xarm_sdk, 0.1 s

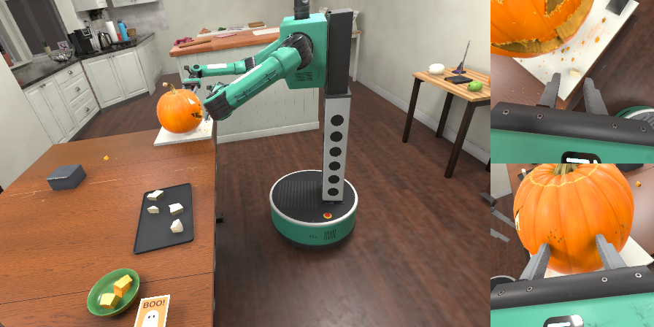R 760 -92 974, 8 90 -42, 100 -9 0, 70. L 579 77 888, 54 -25 -81, -71 -65 -27, 36. Base. Camera 38 1480 1489, 22 -82 -54, -98 -18 -12
right.set_servo_cartesian([759.6, -91.9, 973.7, -179.9, -65.3, 84.7])
right.set_gripper_position(544)
left.set_servo_cartesian([578.7, 77.0, 888.2, -161.6, -31.8, -57.1])
left.set_gripper_position(274)
base.move(0.0, 0.0, 0.0)

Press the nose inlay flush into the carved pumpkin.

right.set_servo_cartesian([759.6, -88.9, 972.5, -179.7, -65.2, 84.6])
right.set_gripper_position(541)
left.set_servo_cartesian([590.8, 83.7, 858.8, -173.2, -30.7, -55.9])
base.move(-0.1, -0.1, 0.0)
